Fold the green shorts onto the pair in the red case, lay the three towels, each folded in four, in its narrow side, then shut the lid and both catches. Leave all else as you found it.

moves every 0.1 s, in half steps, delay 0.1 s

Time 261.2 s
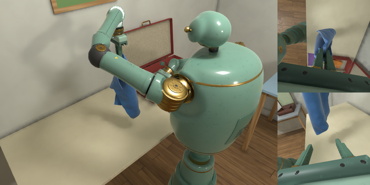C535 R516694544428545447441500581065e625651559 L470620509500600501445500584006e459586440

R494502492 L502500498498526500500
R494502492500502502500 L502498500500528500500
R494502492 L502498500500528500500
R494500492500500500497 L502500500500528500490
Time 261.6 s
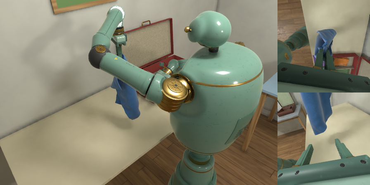C535 R515694542427544447441500581065e624652559 L470620509500600500463500593006e459588441

R494502492500500500497 L500500500500530500500
R492502492 L500498500500532500500
R493502490 L500498498500532500500
R495500490 L500500498500532500500e500500502
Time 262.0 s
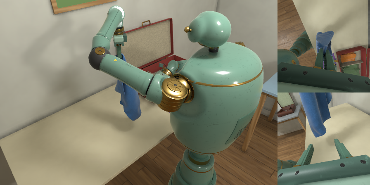C535 R513695541427544448442500581062e623652558 L470620509500600500485500599005e458590442

R495500490500502500500 L500500500500532500500
R493502490500502500497 L502498500500534500500e500496496
R493502488 L502498498500534498500
R493502488 L500498498500534498500e500500502
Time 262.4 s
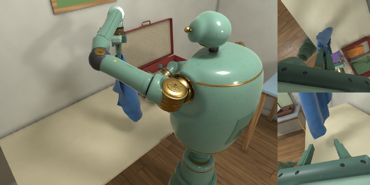C535 R512695538427544448442500582059e622653558 L470620509500600500510500599005e458590442

R493502490500500502500 L500500500500534500500
R493502490 L500498500500534500500e500500500
R493502490 L500500500500536500500e502492500
R493502488498502500497 L500498500500536500500
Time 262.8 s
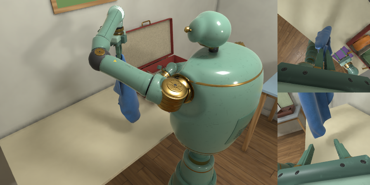C535 R510696536426544448442500582059e621654558 L470620509500600500536500593005e458590442

R493502490 L500498498500534500500
R493502490500500500497 L502500498500534500500e500498500
R495502490 L500500500500536500500
R495502490500502502500 L500498500500536500500
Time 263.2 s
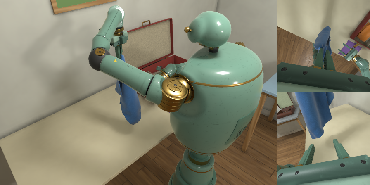C535 R508696533426543448443500582055e619655557 L470620509500600500559500580005e458590442

R493502490 L502500500500536500500e500498500
R493502490 L502500500500534500500
R493502488 L500498498500534500500e500498500
R493502490500500500496 L500500498500534500500
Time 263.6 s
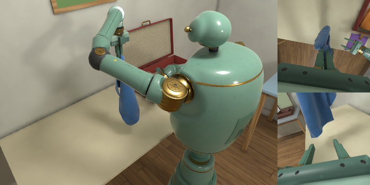C535 R507697531425542449443500582055e618656557 L470620509500600500579500562005e458590442

R492500492 L500498500500532500500
R493502490 L500498500498532500500e502496500
R495502490 L502498500498532500500e502492494
R495502490500502500500 L502498498500530500500e500496496
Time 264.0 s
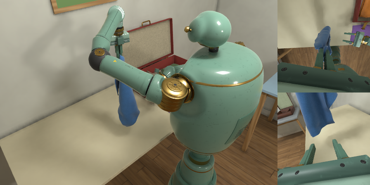C535 R505697529425542449443500582051e616657556 L470620509500600500593500537005e458590442

R495502490 L500500498500530498500
R493500490500500502497 L500500500500530498500
R494502492 L500500500500528500500e500498498
R494502494 L500498500500528500500
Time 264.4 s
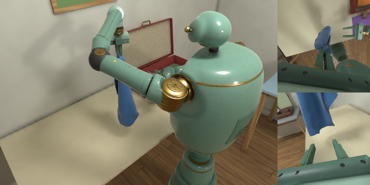C535 R503698527425542449444500583048e615657556 L470620509500600500598500517005e458591442

R494500492 L500498500500526500500e500498496
R494500492498502500500 L500500498500526500500
R494500492 L500498498500524500500
R496502492500500500497 L502498500500522500500e502492500
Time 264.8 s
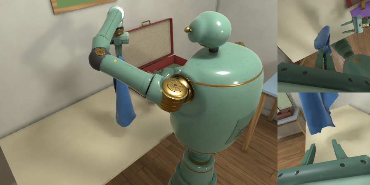C535 R502698525424542449444500583048e614658555 L470620509500600500600500497005e458590442

R496502494 L502498500500522500500
R496502494 L500498500500522500500
R496500494 L500500500500520500500
R496500494 L500500500500518500500e500498498
